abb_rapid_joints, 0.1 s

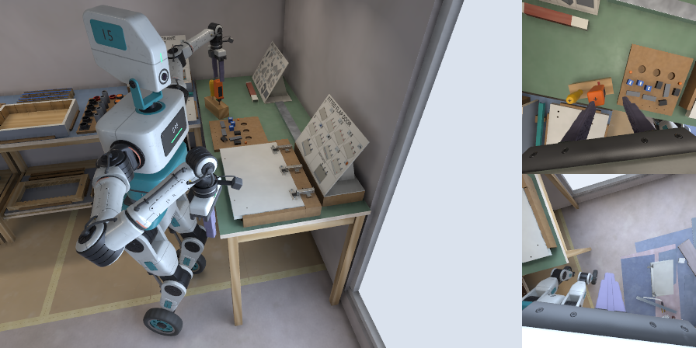R joints 95 68 -66 112 103 -116 47, 378 -340 280, 0 0 -100, 0 -100 0, 0. L joints 69 116 -62 52 -88 103 -17, 60 793 243, 0 -1 -100, 70 -71 1, 64. Torso joints 378. Base. Camera 636 -933 1028, -14 76 -64, 98 19 1
T_ROB_R: MoveAbsJ [95.2,68.3,-66.2,111.8,103.2,-115.6,46.9], vmax, fine, tool0;
T_ROB_R: g_MoveTo 0.0;
T_ROB_L: MoveAbsJ [69.0,116.2,-62.2,51.8,-88.0,102.8,-17.5], vmax, fine, tool0;
T_ROB_L: g_MoveTo 64.2;
Set_torso [377.7];
Set_base [0.0,0.0,0.0];

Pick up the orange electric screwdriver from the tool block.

T_ROB_R: MoveAbsJ [95.1,68.3,-66.2,111.9,103.1,-115.6,46.9], vmax, fine, tool0;
T_ROB_L: MoveAbsJ [66.7,113.1,-60.6,42.3,-89.9,101.8,-23.5], vmax, fine, tool0;
Set_base [-0.1,0.0,0.0];
